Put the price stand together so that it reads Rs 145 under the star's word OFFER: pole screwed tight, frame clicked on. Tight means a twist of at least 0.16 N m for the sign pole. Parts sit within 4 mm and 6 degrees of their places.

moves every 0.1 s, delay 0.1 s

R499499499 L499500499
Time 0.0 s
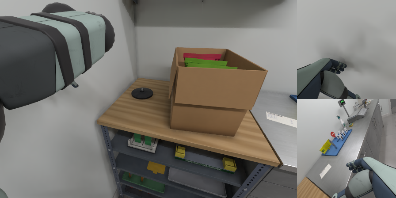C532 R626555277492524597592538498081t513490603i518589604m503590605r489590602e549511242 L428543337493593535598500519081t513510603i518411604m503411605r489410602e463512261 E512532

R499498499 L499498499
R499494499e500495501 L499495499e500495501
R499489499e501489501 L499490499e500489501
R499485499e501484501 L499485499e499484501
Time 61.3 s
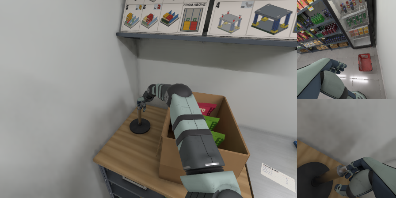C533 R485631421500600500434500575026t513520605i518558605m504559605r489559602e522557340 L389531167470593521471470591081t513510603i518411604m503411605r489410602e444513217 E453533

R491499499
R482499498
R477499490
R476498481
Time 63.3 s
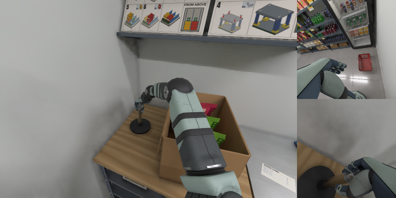C533 R482630416500600500433500575027t513522604i518562605m503561605r490556602e522552337 L389531167470593521471470591081t513510603i518411604m503411605r489410602e444513216 E453533

R503499499t500503500i500499500r500495500
Rt500503500i500499499r500495500
Rr500495500
Rt500503500r500495500
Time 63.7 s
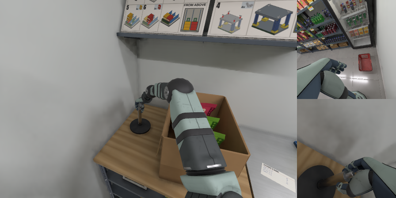C533 R483629416500600500433500575024t513526604i518563605m503561606r490550602e521552337 L389531167470593521471470591081t513510603i518411604m503411605r489410602e444513217 E453533

Ri499500500r500495500
Rt499503500r500495500
Rt499503500r500496500
hold
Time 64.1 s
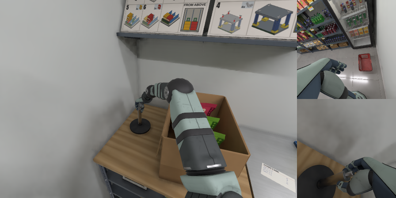C533 R483630416500600500434500575022t513529604i518565605m503561606r489544602e521552337 L389531167470593521471470591081t513510603i518411604m503411605r489410602e444513217 E453533

R500499499500501500500t500503500
R500499499500505500500t501504498i500496499m500497499r500510500
R500499498500509500500t502517493i500489498m500493498r500514500
R499499498501511500500t504528485i499481496m501490497
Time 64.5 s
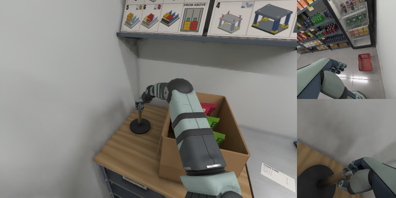C533 R483630417500600500437500578019t513531604i518564605m503560605r489547602e520551337 L389531167470593521471470591081t513510603i518411604m503411605r489410602e444513217 E453533

R499499498501512500500t505531483i499479495m501490497
R499498498500512500500
R499498499500511500500
R499499499500511500500m500490496
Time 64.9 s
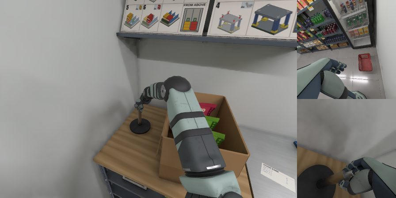C533 R483630416500600500452500588015t510533603i519563605m503558605r489556602e517549335 L389531167470593521471470591081t513510603i518411604m503411605r489410602e444513217 E453533

R499499499500512500500t508530483i498480494
R499499499500512500500
R499499499501512499500
R499498499501512499500t511530483m501492497
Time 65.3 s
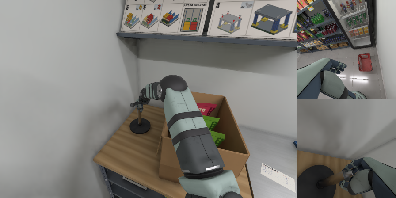C533 R482630416499600500467500595014t508533603i519562605m503557604r489556602e514548334 L389531167470593521471470591081t513510603i518411604m503411605r489410602e443513217 E453533

R499498499500512500500
R499498500500512500500
R499498500500512500500t513530482
R499498500500512500500
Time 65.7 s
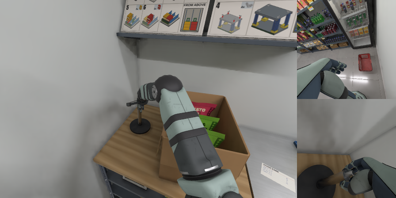C533 R482630416500600500485500599013t508533603i519562605m503556604r489556602e510548333 L389531167470593521471470591081t513510603i518411604m503411605r489410602e443513217 E453533

R499498500500511500500
R498498500501508500500
R497498500501505500500t513529483i498479494m500497500
R497498500500504500500
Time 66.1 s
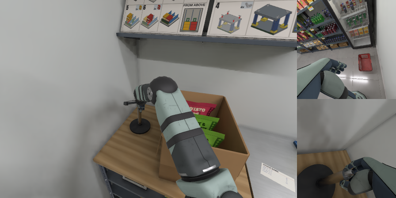C533 R482630416500600500499500600011t509534603i519562605m503553603r489556602e507548333 L389531167470593521471470591081t513510603i518411604m503411605r489410602e443513217 E453533

R497498500500504500500
R497498500500504500500
R496498500500503500500
Rt513529483m500500499
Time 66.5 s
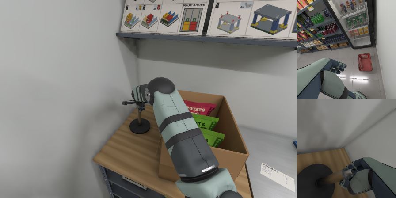C533 R482630416500600500504500600010t510535603i517562605m503552603r489556602e505549333 L389531167470593521471470591081t513510603i518411604m503411605r489410602e443513217 E453533

hold
hold
R500499499500500500500
Rt514528482m500501501
R498499500t513527483m501497499
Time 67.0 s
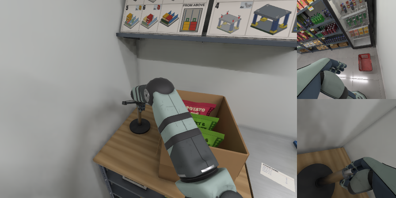C533 R483630416500600500506500600008t512536602i517561605m503552603r489556602e505549333 L389531167470593521471470591081t513510603i518411604m503411605r489410602e443513217 E453533

Rt510527484i500478493m501495499r500498500
hold
Rr500498500
Rt504511494i501492498m500501500r500499500
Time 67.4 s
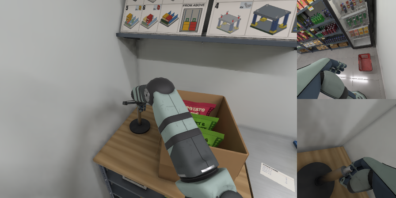C533 R483630416501600500507500600000t516545599i515552603m504547602r490555602e505549333 L388531167470593521471470591081t513510603i518411604m503411605r489410602e443513218 E453533

R494499500t498491503i500509502m500502500r500501500
Rt498490503i500510502m500502500r500502500
Rt499492502m500502500r500503500
Rt503496501i500504501m500502501r500503500
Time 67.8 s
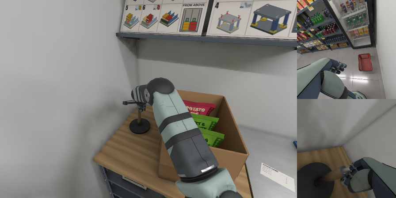C533 R483630416501600500507500600004t510538601i515559605m504549602r489555602e505549333 L388531167470593521471470591081t513510603i518411604m503411605r489410602e443513217 E453533

Rt505498501i500502500m500502501
Rt506495501i500505500m500506501r500505500
Rt506485502i501508500m500511502r500508500
Rt506480501m500514502r500506500
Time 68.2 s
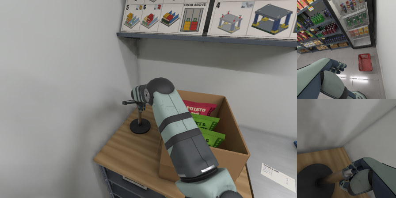C533 R483630416500600500506500600017t512530603i516565605m504554603r489560602e506549332 L389531167470593521471470591081t513510603i518411604m503411605r489410602e443513217 E453533

Rt502483501i502503500m499513502r500502500
Rt499494500i501500500m499505501
Rt497500500i501498500m500499500
hold
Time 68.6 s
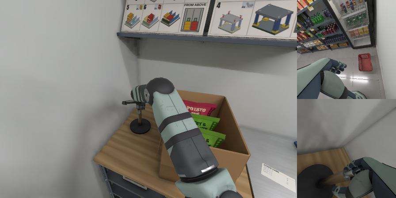C533 R483630416500600500506500600043t514513604i517570605m503567605r489564602e506549332 L389531167470593521471470591081t513510603i518411604m503411605r489410602e444513217 E453533

Ri500497500
Ri500497500m500499500
Ri500497500
Ri500497500
hold
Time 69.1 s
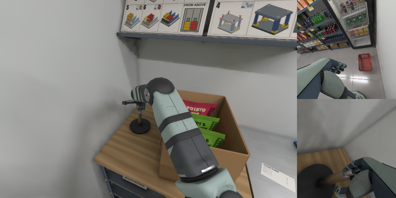C533 R483630416500600500506500600037t513515604i518565605m504564605r489564602e506549332 L389531167470593521471470591081t513510603i518411604m503411605r489410602e444513217 E453533

Ri500498500
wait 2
R498498500501493501500t500503500i500496500m500497500r500496500
R495497501501485501500t500505500i500495500m500495500r500495500
R496497501500483500500
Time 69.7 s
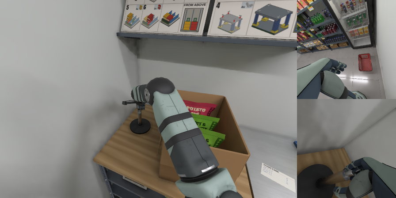C533 R482630416500600500502500600036t513515604i518563606m504563605r489563602e507548332 L389531167470593521471470591081t513510603i518411604m503411605r489410602e444513217 E453533

R498498500500483500500m500501500r500496500
R499498499500482500500t501512497i500492498m500497499r500499500
R499499499500482501500t502520494i500488496m500494498
R499498500500483501500t501516495i500490497r500496500
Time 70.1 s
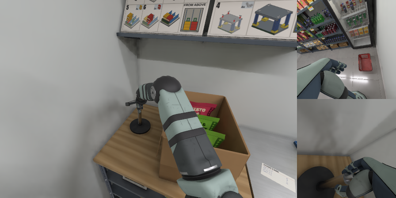C533 R481629417500600500472500596021t513524603i518557605m504559605r489558602e513548334 L389531167470593521471470591081t513510603i518411604m503411605r489410602e444513217 E453533

R499498500500483500500t499494502i500503501m500501501r500501500
R499498500500482500500t499493502i500505501
R499498501500483501500t498493502i500506502
R499499500500483501500t499496501i500502501
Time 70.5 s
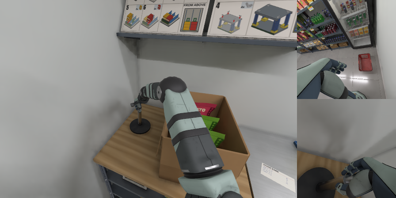C533 R480629417500600500448500586026t513520605i518558605m503558605r489559602e517551337 L389531167470593521471470591081t513510603i518411604m503411605r489410602e444513217 E453533

R499499499500484500500t499500500
R502499497500490500500t500502499
R504499494i500499499
hold
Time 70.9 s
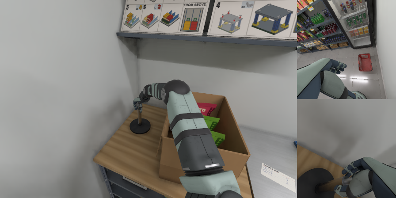C533 R480629417500600500433500575028t513519605i518559606m504559605r489559602e520552337 L389531167470593521471470591081t513510603i518411604m503411605r489410602e444513217 E453533

hold
hold
R500499498
hold
Rt500501500i500499500m500498500r500498500
